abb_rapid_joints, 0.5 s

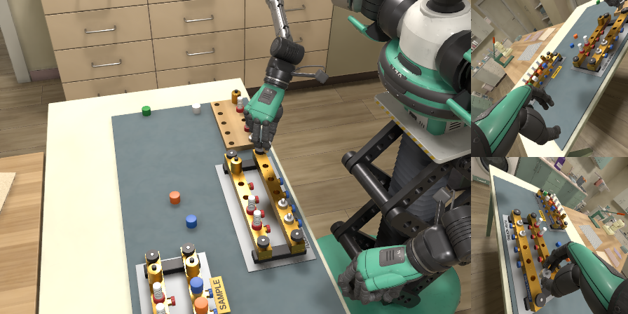R joints 98 58 -103 133 54 -52 49, 409 -70 135, 2 1 -100, 79 61 3, 15, tips 15 30 124, 24 59 125, 6 60 125, -10 43 56, -22 42 51. L joints 100 102 -96 112 105 -54 -28, 417 419 170, 0 -1 -100, -85 53 0, 42, tips 15 -18 124, 24 -75 126, 6 -75 125, -9 -40 66, -21 -39 60. Torso joints 263. Base. Camera 821 857 945, -26 -72 -65, -94 34 0
T_ROB_R: MoveAbsJ [98.2,58.0,-103.3,132.7,54.4,-52.4,49.2], vmax, fine, tool0;
T_ROB_R: g_MoveTo 14.6;
T_ROB_R: Set_thumb [14.6,30.0,124.1];
T_ROB_R: Set_index [24.3,59.5,125.2];
T_ROB_R: Set_middle [6.2,59.6,124.9];
T_ROB_R: Set_ring [-10.0,43.1,56.0];
T_ROB_R: Set_little [-21.9,42.0,51.0];
T_ROB_L: MoveAbsJ [100.1,102.0,-96.5,111.6,104.9,-54.3,-27.6], vmax, fine, tool0;
T_ROB_L: g_MoveTo 41.8;
T_ROB_L: Set_thumb [15.3,-18.1,124.4];
T_ROB_L: Set_index [24.0,-74.9,125.5];
T_ROB_L: Set_middle [6.3,-74.9,124.9];
T_ROB_L: Set_ring [-9.5,-40.0,65.6];
T_ROB_L: Set_little [-20.9,-39.4,59.7];
Set_torso [263.0];
Set_base [0.0,0.0,0.0];

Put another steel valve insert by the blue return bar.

T_ROB_R: MoveAbsJ [93.7,36.7,-102.7,121.9,46.5,-56.4,62.0], vmax, fine, tool0;
T_ROB_R: g_MoveTo 0.0;
T_ROB_R: Set_thumb [15.7,44.5,120.0];
T_ROB_R: Set_index [22.3,51.5,122.2];
T_ROB_R: Set_middle [5.8,53.4,122.0];
T_ROB_R: Set_ring [-10.1,43.3,56.0];
T_ROB_R: Set_little [-21.5,42.0,51.0];
T_ROB_L: MoveAbsJ [100.0,102.0,-96.5,111.6,104.8,-54.1,-27.6], vmax, fine, tool0;
T_ROB_L: g_MoveTo 41.4;
T_ROB_L: Set_thumb [15.1,-18.2,124.4];
T_ROB_L: Set_index [23.4,-74.2,125.5];
T_ROB_L: Set_middle [6.4,-75.1,124.9];
T_ROB_L: Set_ring [-9.5,-40.1,65.7];
T_ROB_L: Set_little [-20.8,-39.3,59.7];
Set_torso [263.8];
Set_base [0.0,0.2,0.0];
